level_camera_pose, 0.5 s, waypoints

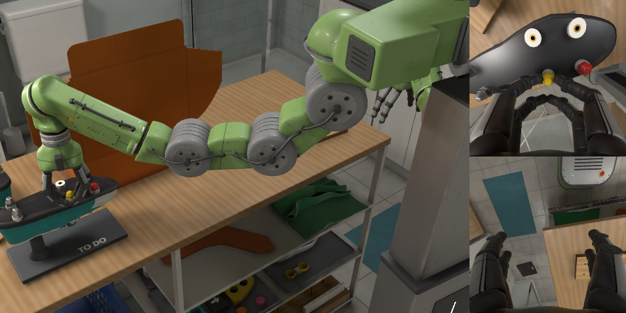R 518 869 1439, 0 100 0, -88 0 -47, 126, tips 18 -74 147, 18 74 147, -18 74 147, -18 -74 147. L -367 797 927, 2 100 -7, 96 -1 26, 13, tips 18 15 146, 18 -14 146, -18 -7 143, -18 6 143. Base. Camera 982, 1 59 81, 100 -1 0
R629717610500600500412500453126t500500500i500500500m500500500r500500500 L408699482502600493596499526013t500500500i500500500m500500500r500500500 B500500500

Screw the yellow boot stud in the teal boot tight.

R630717610 L404699483495600495563500422000t500490496i500513495m500504498r500495498
